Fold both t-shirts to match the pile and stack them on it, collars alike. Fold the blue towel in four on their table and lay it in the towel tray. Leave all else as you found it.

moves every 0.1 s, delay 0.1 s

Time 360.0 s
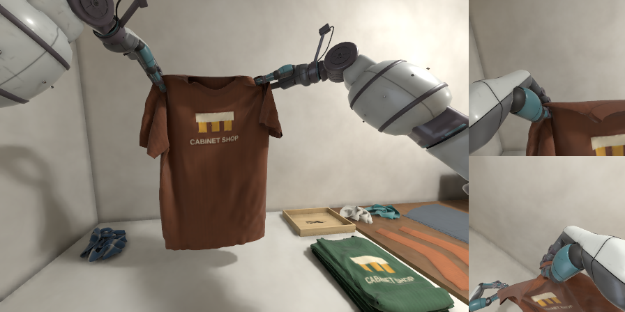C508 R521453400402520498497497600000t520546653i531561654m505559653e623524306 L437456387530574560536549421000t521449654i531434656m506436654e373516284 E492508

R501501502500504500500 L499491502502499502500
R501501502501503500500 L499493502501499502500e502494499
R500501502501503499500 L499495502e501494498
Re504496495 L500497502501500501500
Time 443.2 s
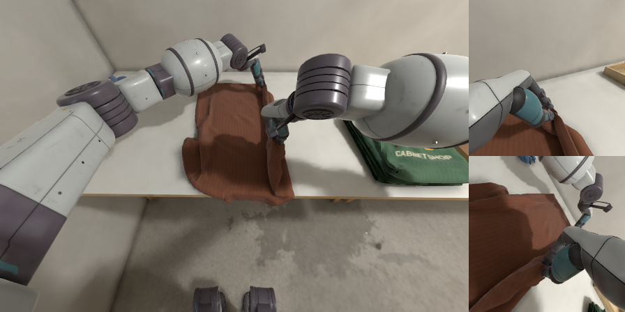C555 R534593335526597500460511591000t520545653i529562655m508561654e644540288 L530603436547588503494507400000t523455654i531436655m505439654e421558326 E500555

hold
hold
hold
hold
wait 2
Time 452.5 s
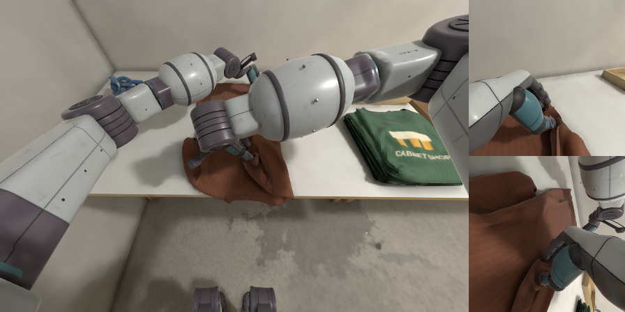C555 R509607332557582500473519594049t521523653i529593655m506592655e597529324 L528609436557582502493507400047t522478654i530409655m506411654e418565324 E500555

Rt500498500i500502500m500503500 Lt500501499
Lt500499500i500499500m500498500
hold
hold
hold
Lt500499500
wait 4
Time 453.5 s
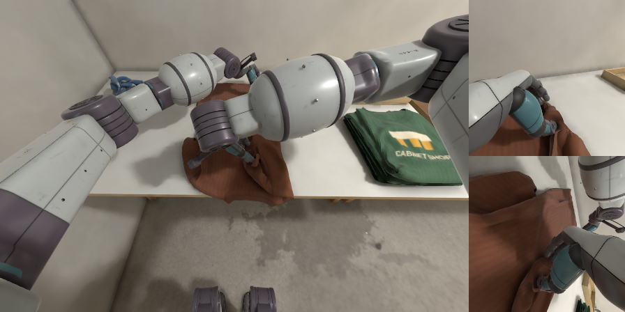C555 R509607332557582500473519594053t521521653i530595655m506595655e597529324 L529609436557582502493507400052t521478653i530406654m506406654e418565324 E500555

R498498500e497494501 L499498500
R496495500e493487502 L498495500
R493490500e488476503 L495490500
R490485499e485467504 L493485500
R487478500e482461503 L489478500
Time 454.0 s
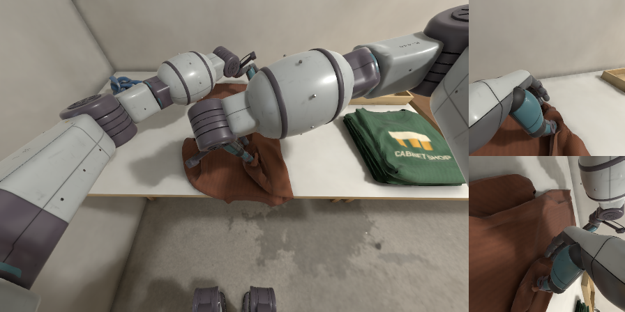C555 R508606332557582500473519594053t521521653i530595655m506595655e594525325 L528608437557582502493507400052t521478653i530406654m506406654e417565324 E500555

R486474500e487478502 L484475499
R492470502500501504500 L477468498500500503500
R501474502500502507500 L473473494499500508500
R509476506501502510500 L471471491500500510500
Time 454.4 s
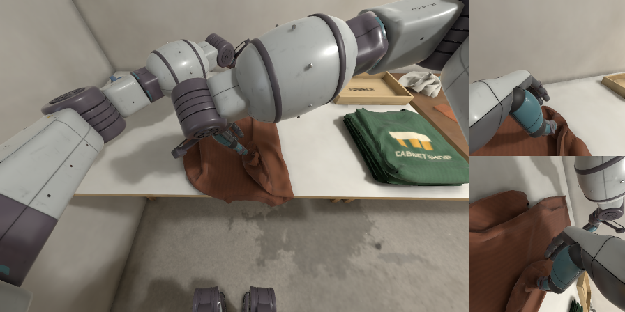C555 R504594333555584500473518594053t521521653i530595655m506595655e593513324 L520596436555583502493507400052t521478653i530406654m506406654e410557323 E500555

R512480508501502510500 L470473487500501511500e474474496
R514483510501503510500 L467477485500500510500e472475494
R515484511501503510500 L466479483500500510500e473477493
R516485513501502510500 L465484481499500510500e473481491
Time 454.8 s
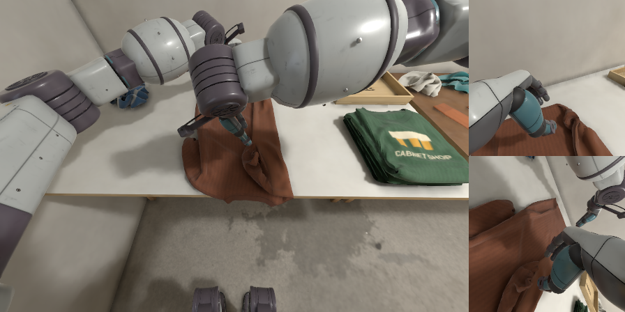C555 R507586336542591499474513596053t521521653i530595655m506595655e607512318 L506586431543590503493507400052t521478653i530406654m506406654e398548321 E500555

R518486514501502510500 L466485480499501511500e474482490
R519487514501502510500 L466489479499501511500e474484489
R519487514501502510500 L465491479499500510500e474485488
R520488515502501509500 L463495479499499509500e473487486
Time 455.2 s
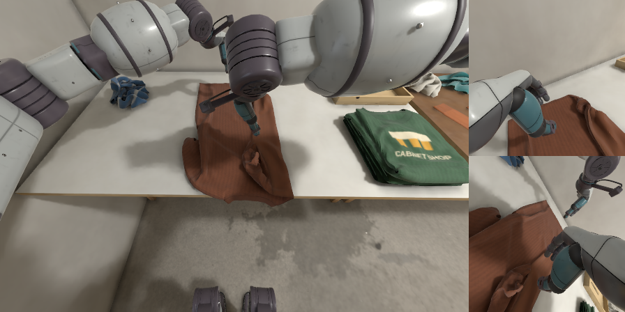C555 R514580342529596500475508597053t521521653i530595655m506595655e622514309 L491580422529596503492506401052t521478653i530406654m506406654e387542316 E500555

R520487516502500507500 L463495478499499507500
R521488516502500506500 L463496477499498506500
R522489517502500506500 L464498476499498506500
R524489518502500507500e527504475 L465498476499498506500
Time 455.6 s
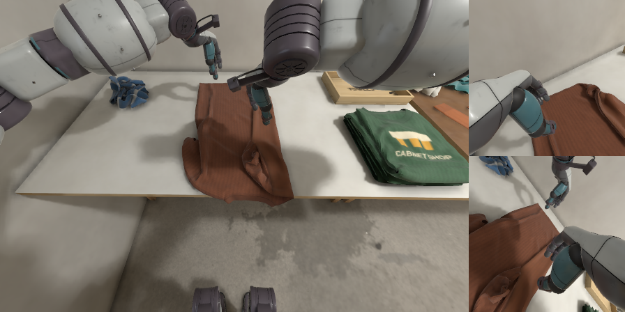C555 R521576348520598502475504597053t521521653i530595655m506595655e631515301 L478578414521598504493505400052t521478653i530406654m506406654e378539311 E500555

R525490519502500507500e526503474 L465499475498499506500
R526490520502500506500e524504475 L465498475498499506500
R526491520502500506500e522505476 L465499474499498506500
R527492521502500506500 L466499474499498506500
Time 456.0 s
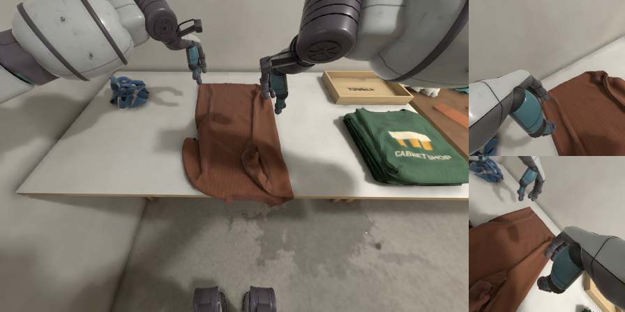C555 R532571357510599505475498597053t521521653i530595655m506595655e644517288 L461578403512599503496504400052t521478653i530406654m506406654e364536300 E500555

R527492521502500506500 L467499474499499506500e477492477
R526494520502500505500 L470499475499499506500e479492478
R523495518502500505500 L474500478499499505500e482494480
R519496515502500504500 L479501482499499504500
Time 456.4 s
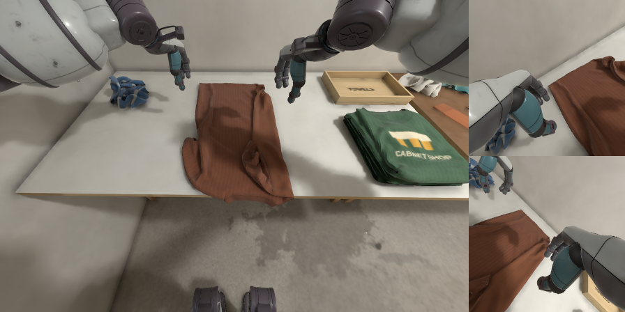C555 R542568365502600507475494597053t521521653i530595655m506595655e651519280 L448577392504600504498504400052t521478653i530406654m506406654e355534290 E500555

R515497512501500503500 L483500486499499503500
R510499509501500502500 L488500490
R506499506 L493500494499499501500
L497501497
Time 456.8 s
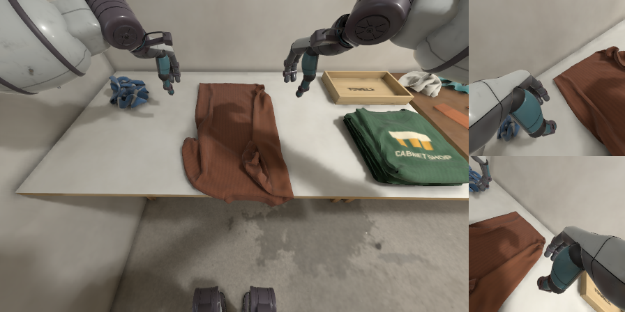C555 R548567370498600509475491596053t521521653i530595655m506595655e653521277 L442577387501600503499503400052t521478653i530406654m506406654e351533286 E500555

hold
hold
hold
R501500500
R503500499 L503500502500501500500 B500499502
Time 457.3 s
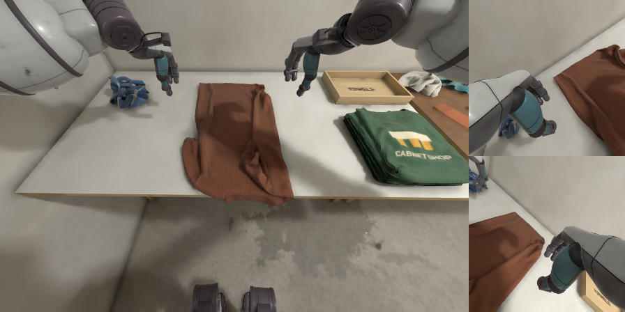C555 R548567370498600509475491596053t521521653i530595655m506595655e653521276 L441577386500600503499503400052t521478653i530406654m506406654e351533286 E500555

R505500499500501501500 L506500504 B499498505
R508500498500502501500 L510500505500502500500 B499496510
R512500497500503500500 L513499506500503500500 B498494514
R514500496500503500500 L516499508500504500500 B498493517
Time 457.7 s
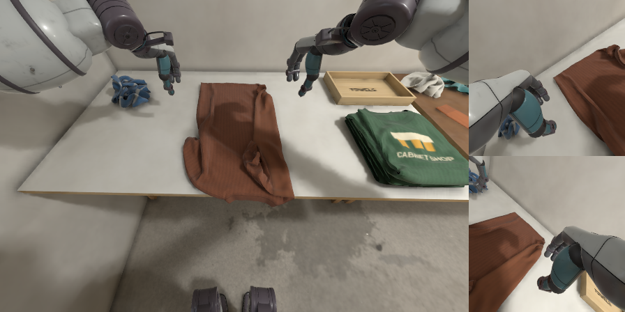C555 R550567370498600509477491597053t521521653i530595655m506595655e654521275 L443577387500600502498502400052t521478653i530406654m506406654e353534288 E500555

R516501495500504500500 L519500510500504500500 B497492519
R517501494500504500500 L521500510500504500500e513498515 B497491521
R518500494499505500500 L522500510500504500500 B497491522
R518500494499505500500e507497487 L522499510501504500500 B498491522
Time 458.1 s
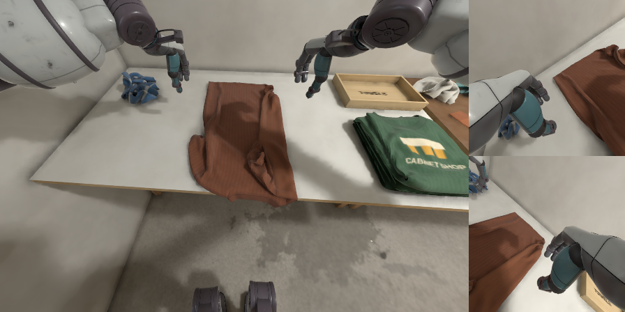C555 R557567367498600509482491598053t521521653i530595655m506595655e658522270 L452577392500600502491502400052t521478653i530406654m506406654e358533294 E500555

R518500494500504499500 L521500510501504500500 B498491522
R516500494500504499500 L520501510500504500500 B497491521
R515500494500504500500 L518500508500504500500 B497492519
R512499495500503500500 L516500505500504500500 B498493516
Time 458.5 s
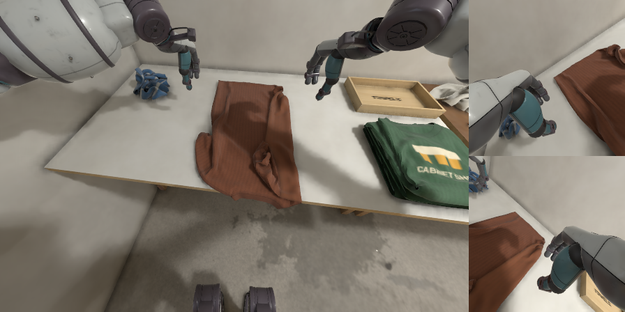C555 R565567365499600508489491599053t521521653i530595655m506595655e661522263 L461577396500600502485502401052t521478653i530406654m506406654e364534299 E500555

R510499496500502500500 L513499504 B499495513
R507500498500502500500 L509501504500502500500 B499496510
L504501503 B499498506
R501500499 L501500501
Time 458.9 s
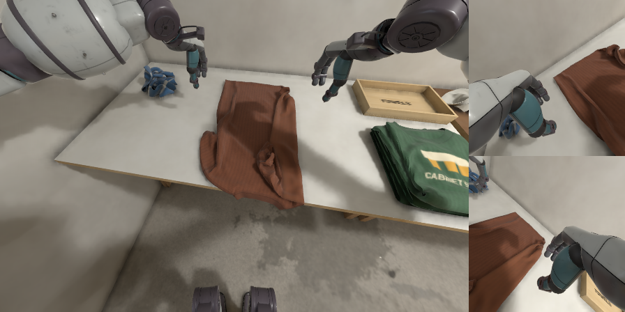C555 R568567363499600509492491599053t521521653i530595655m506595655e662522260 L465577397500600502482502402052t521478653i530406654m506406654e367534303 E500555

hold
hold
hold
hold
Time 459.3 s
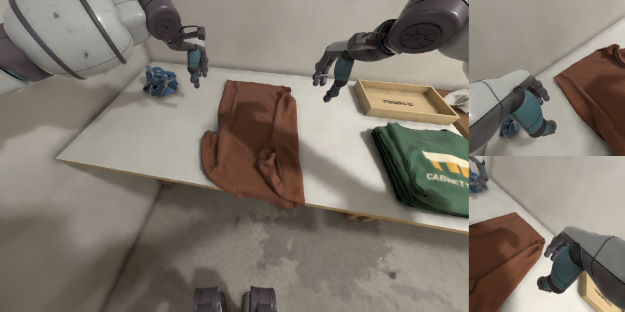C555 R568567363499600509492491599053t521521653i530595655m506595655e662522260 L465577397500600502482502402052t521478653i530406654m506406654e367535303 E500555

Le502511501
Le504524501
Le506532501
Le507531501
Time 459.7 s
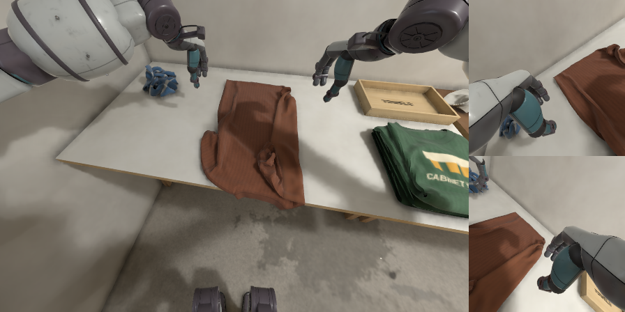C555 R568567363499600509492491599053t521521653i530595655m506595655e662522260 L465577397500600502482502402052t521478653i530406654m506406654e368542303 E500555

L501501500e508531501
Le510533501
Le511532501
Le513532501
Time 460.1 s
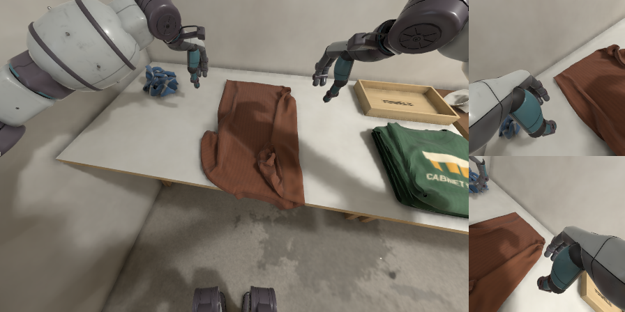C555 R568567363499600509492491599053t521521653i530595655m506595655e662522260 L466577397500600502482502402052t521478653i530406654m506406654e372556304 E500555

Le514531501
Le516532501
L500500500e518531501
Le520531501
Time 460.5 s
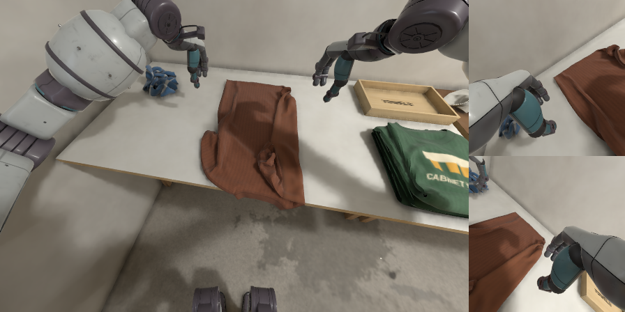C555 R568567363499600509492491599053t521521653i530595655m506595655e662522260 L465577397501600502482502402052t521478653i530406654m506406654e379568304 E500555

Le520529501
hold
hold
hold
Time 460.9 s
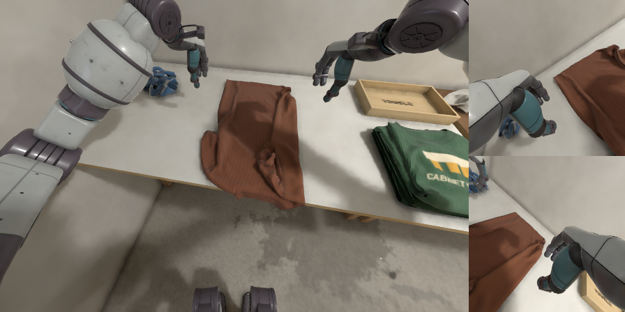C555 R568567363499600509492491599053t521521653i530595655m506595655e662522260 L465577397501600502482502402052t521478653i530406654m506406654e384576304 E500555

L500500500
hold
hold
L502500498500501500500
L504500495500502500500
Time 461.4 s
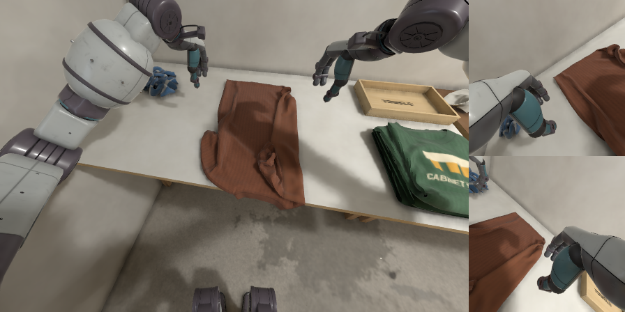C555 R568567363499600509492491599053t521521653i530595655m506595655e662522260 L466577397500600502481502402052t521478653i530406654m506406654e384576304 E500555

L508500489501505499500
L512500483501507499500
L517501476501510499500
L521501471501513500500
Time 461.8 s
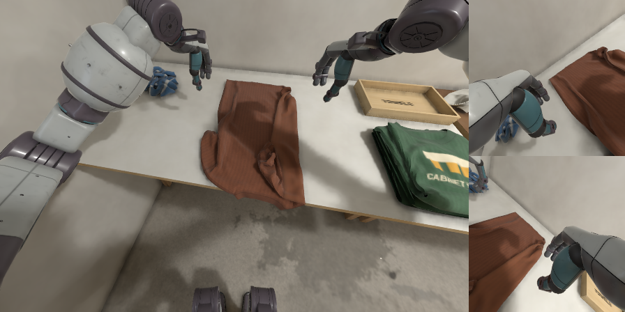C555 R568567363499600509492491599053t521521653i530595655m506595655e662522260 L471577391501600504472504404052t521478653i530406654m506406654e383578302 E500555

L524502467501515500500
L526502465500516499500
L527503465500516498500
L527504466501516498500
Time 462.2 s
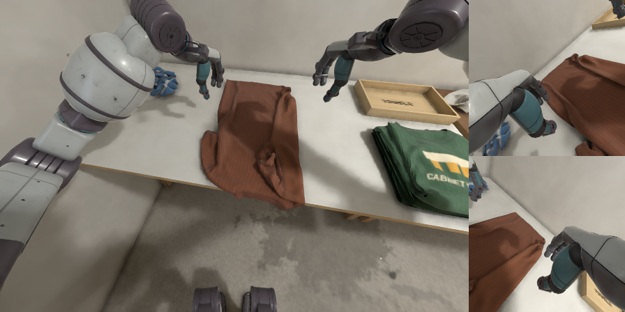C555 R568567363499600509492491599053t521521653i530595655m506595655e662522260 L481578377503600505452506413052t521478653i530406654m506406654e382581300 E500555

L527504467501517499500
L528504468500517499500
L528504468500516499500
L528505469500516499500
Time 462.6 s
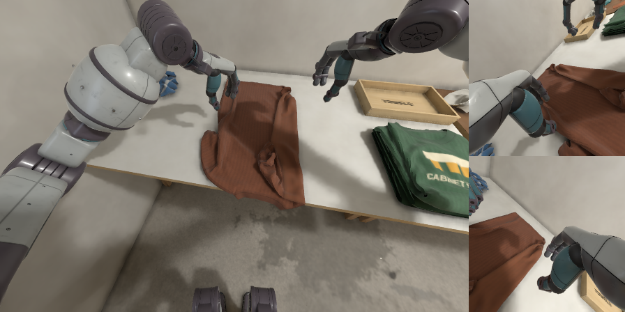C555 R568567363499600509492491599053t521521653i530595655m506595655e662522260 L492579363505600506433508426052t521478653i530406654m506406654e383584299 E500555

L527505470501517498500
L527506471501517498500
L527508471500516498500
L527510472500516498500
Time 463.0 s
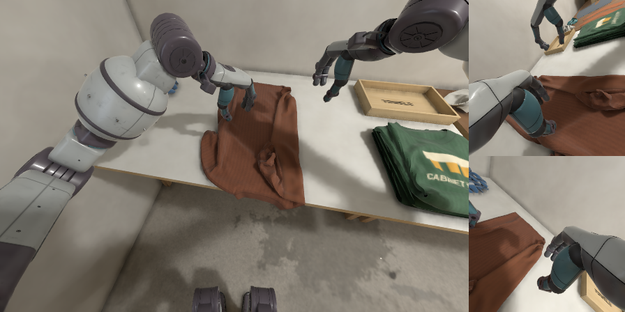C555 R568567363499600509492491599053t521521653i530595655m506595655e662522260 L504582351508599506418510444052t521478653i530406654m506406654e387588299 E500555

L527512473500516497500
L527513474500516497500
L527515475500516497500
L527517475500516497500
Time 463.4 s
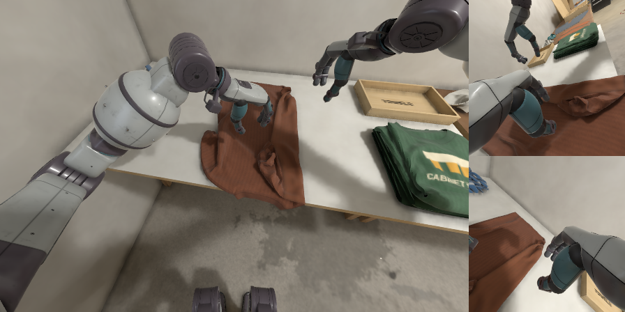C555 R568567363499600509492491599053t521521653i530595655m506595655e662522260 L515587340513599505407513465052t521478653i530406654m506406654e392593298 E500555

L526518476500516498500
L524517479501515498500
L521515482501513498500
L517512486500510498500
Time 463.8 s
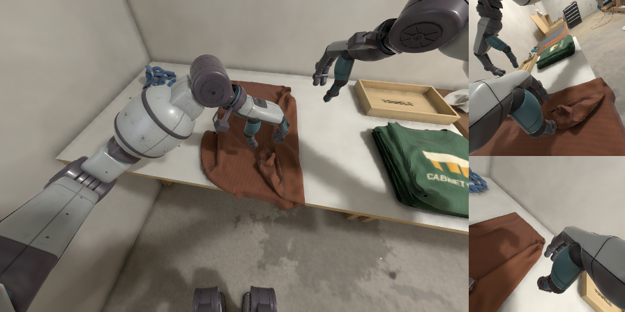C555 R568567363499600509492491599053t521521653i530595655m506595655e662522260 L526594331516599503402516485052t521478653i530406654m506406654e397598298 E500555

L511508490500507499500
L507506494500504499500
L504503497500502499500
hold
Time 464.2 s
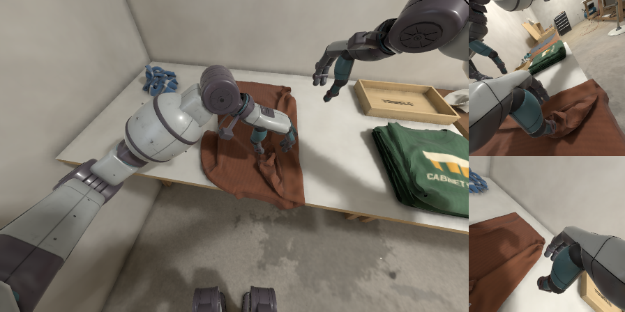C555 R568567363499600509492491599053t521521653i530595655m506595655e662522260 L529597328517598502402518492052t521478653i530406654m506406654e399600298 E500555

hold
hold
L500506500500500501500
L501512499
L502518498500500502500
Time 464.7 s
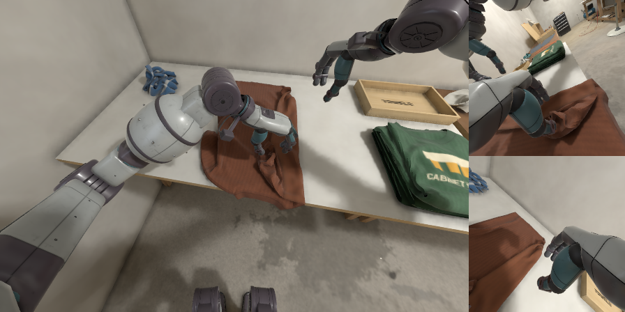C555 R568567363499600509492491599053t521521653i530595655m506595655e662522260 L529599328517599502402517492052t521478653i530406654m506406654e399600298 E500555

L502520498
L502519498500500502500
L502515498
L502509499
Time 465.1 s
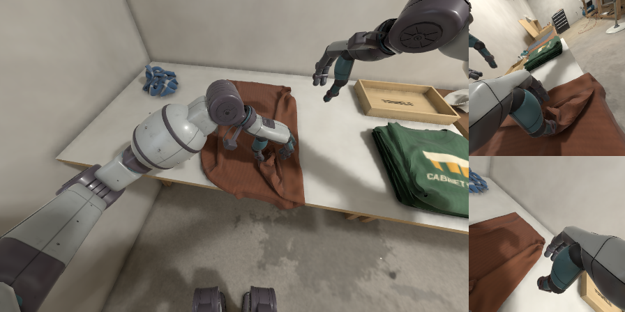C555 R568567363499600509492491599053t521521653i530595655m506595655e662522260 L530607327514599501401515492052t521478653i530406654m506406654e400603295 E500555

hold
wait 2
Lt500498500i500502500m500502500
Lt500495500i500504500m500505500
Li500504500
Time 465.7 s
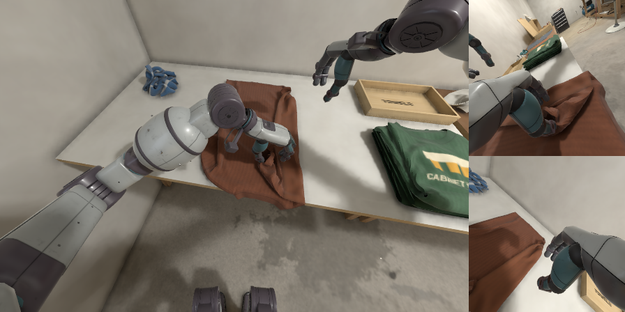C555 R568567363499600509492491599053t521521653i530595655m506595655e662522260 L530608327514599501401515492048t521476653i530408654m506408654e400604295 E500555

Li500504500m500505500
Lt500497500i500504500m500504500
Lt500497500i500504500m500504500
Lt500497500i500504500m500504500
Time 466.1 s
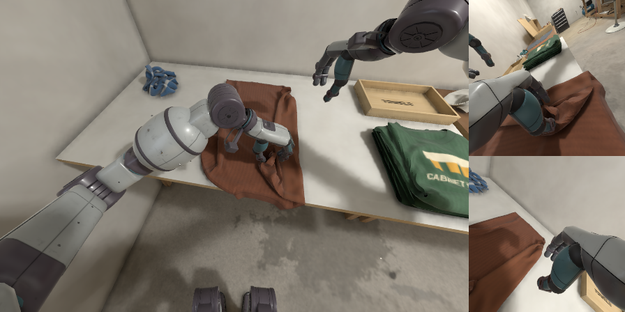C555 R568567363499600509492491599053t521521653i530595655m506595655e662522260 L530608327514599501401515492039t522472653i530413654m506414654e400604295 E500555

Lt500497500i500504500m500504500
Lt500497500i500504500m500504500
Lt500496500i500504500m500504500
Li500504500m500504500
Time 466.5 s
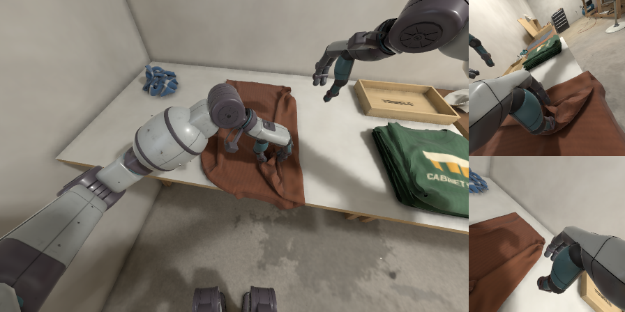C555 R568567363499600509492491599053t521521653i530595655m506595655e662522260 L530608327514599501401515492030t522469653i530418654m506419654e400604295 E500555

Lt500496500i500504500m500504500
Lt500496500i500504500m500504500
Li500504500m500504500
Lt499496500i500504500m500504500
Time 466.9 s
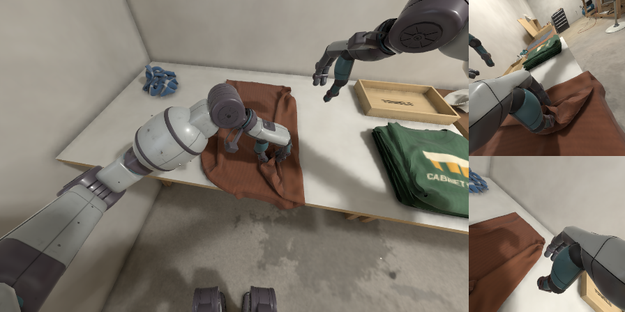C555 R568567363499600509492491599053t521521653i530595655m506595655e662522260 L530608327514599501401515492021t522465653i530422654m506423654e400604295 E500555

Lt499496500i500504500m500505500
Lt500496500i500504500m500505500
Lt500496500i500505500m500505500
Lt500496500i500505500m500505500
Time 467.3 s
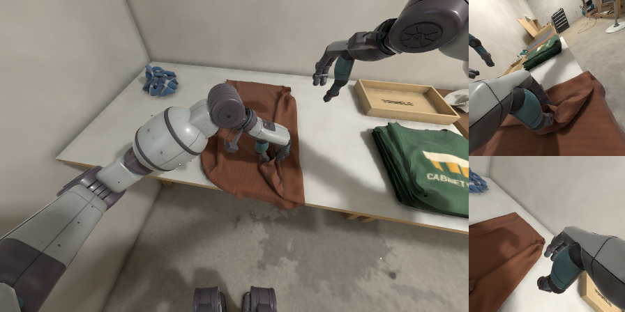C555 R568567363499600509492491599053t521521653i530595655m506595655e662522260 L530608327514599501401515492013t521461653i530427655m506429654e400604295 E500555

Lt500496500i500505500m500505500
Lt500496500i500505500m500505500
Lt500496500i500505500m500505500
Lt500495500i500505500m500505500
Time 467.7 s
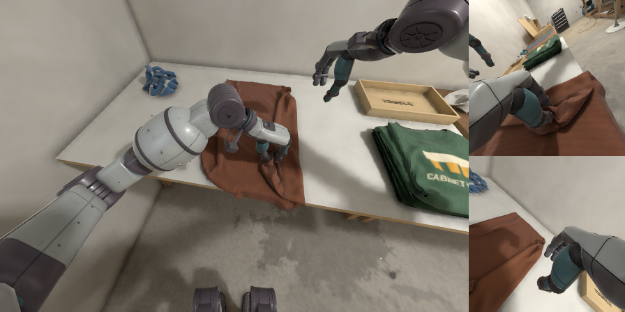C555 R568567363499600509492491599053t521521653i530595655m506595655e662522260 L530608327514599501401515492001t522456653i530433655m506435655e400604295 E500555

Lt500495500i500506500m500504500
Lt500494500
Lt500493499
Lt501487496i499509497m500505498
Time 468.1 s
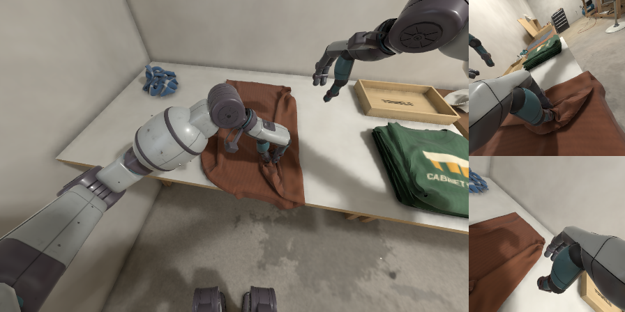C555 R568567363499600509492491599053t521521653i530595655m506595655e662522260 L530608327514599501401515492000t521455655i530436655m506438655e400604295 E500555

Lt502474490i499518492m500509495
Lt504462483i498526488m501513493
Lt505462483i498527488
hold
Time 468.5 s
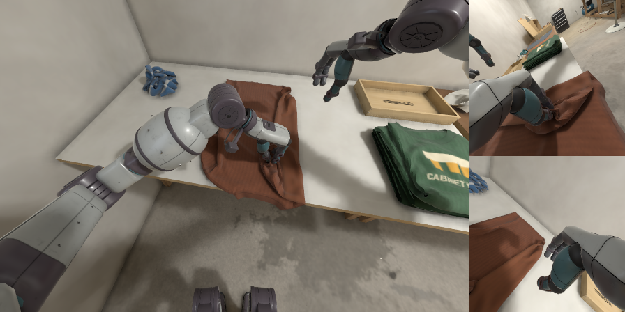C555 R568567363499600509492491599053t521521653i530595655m506595655e662522260 L530608327515599501401515492000t521453654i531437655m507440654e400604295 E500555

hold
hold
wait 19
L499498500
L497496500500500499500
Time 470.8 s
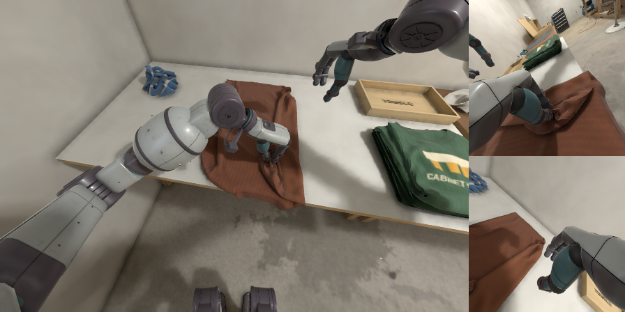C555 R568567363499600509492491599053t521521653i530595655m506595655e662522260 L530608327514599501401515492000t521453654i530437655m507440654e400604295 E500555

L495492501500500497500
L493490501500500495500
L491488502500500493500t505462483
L489488502500500493500
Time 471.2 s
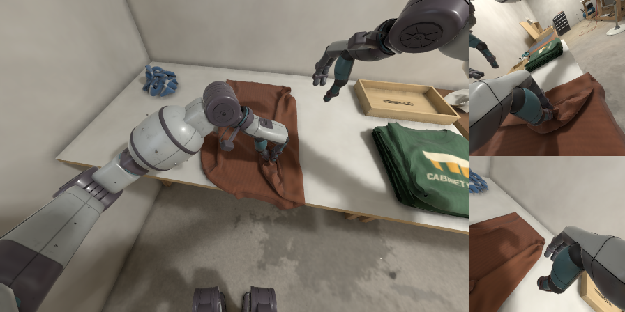C555 R568567363499600509492491599053t521521653i530595655m506595655e662522260 L528604327519598502402519492000t521453654i530437655m507440654e396604292 E500555

L488490503501500493500
L488492502501500493500
L488496503501500492500
L487499503500500493500
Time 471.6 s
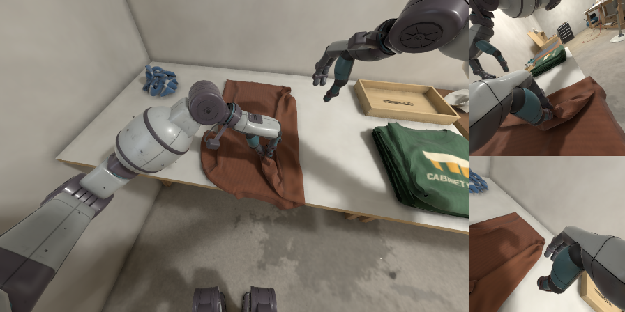C555 R568567363499600509492491599053t521521653i530595655m506595655e662522260 L524600328529596503405529493000t521453654i530437655m507440654e390605287 E500555

L487501503500500493500
L486502503500500493500
L486503503500500492500
L485505503500500492500
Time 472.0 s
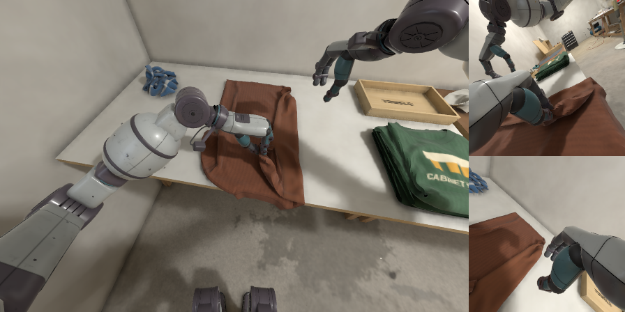C555 R568567363499600509492491599053t521521653i530595655m506595655e662522260 L519600329539592503408539493000t521453654i530437655m507440654e384607279 E500555

L485506503501500493500
L484507503501500493500
L485507503500500493500
L487508503500500494500e489502482
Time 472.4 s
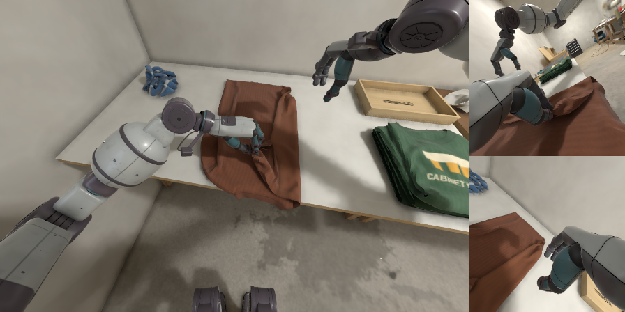C555 R568567363499600509492491599053t521521653i530595655m506595655e662522260 L513602331549587504413549493000t521453654i530437655m507440654e378610270 E500555

L491507503
L495505501500500498500
L498503500
L499501500
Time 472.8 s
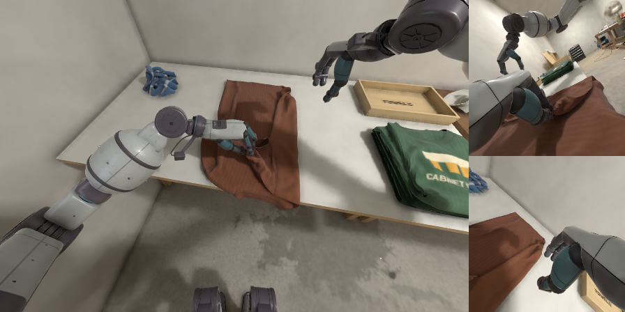C555 R568567363499600509492491599053t521521653i530595655m506595655e662522260 L510605331553585504415553494000t521453654i530437655m507440654e376610267 E500555

hold
hold
hold
L502501500t505465484i499523489m500508494
L504501500t503484493i500505497m499494499
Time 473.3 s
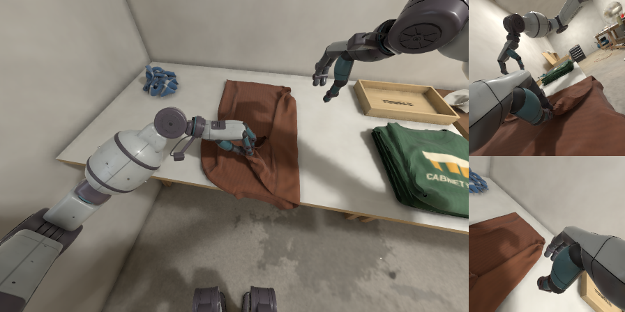C555 R568567363499600509492491599053t521521653i530595655m506595655e662522260 L510605331553585504415553493000t520453654i530437655m507440654e376610266 E500555

L505501500t501512499i500482501m499479501
L505501500t501527500i500471500m499468501
L505501500t501530501i500470499m499472501
L505501500t500518501i500482499
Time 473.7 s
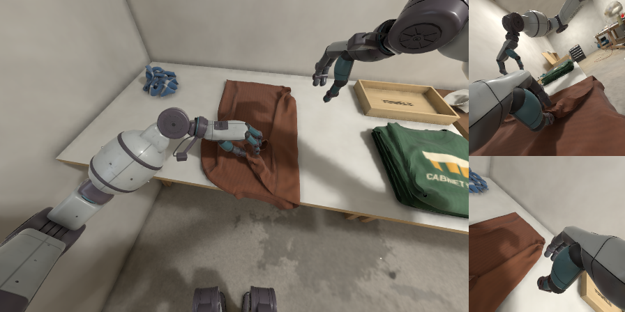C555 R568567363499600509492491599053t521521653i530595655m506595655e662522260 L512605332553585504415553493043t521474653i530411655m506411655e378611267 E500555

Lt500505500i500495499
Lm500499500
R498500502500499500500 L500498499
R494500505500498500500 L500497499t500499500
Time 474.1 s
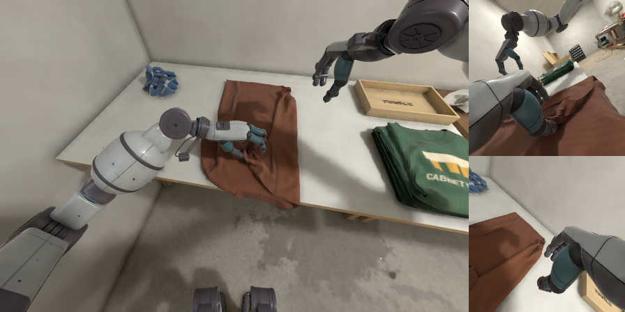C555 R568567363499600509492491599053t521521653i530595655m506595655e662522260 L513605331553585504415553493053t522479653i530406654m505406655e378611268 E500555

R488501511500496500500 L498494498
R483502516500494500500 L496491498
R477504522500492500500 L494488498
R472505526500490500500 L493486499
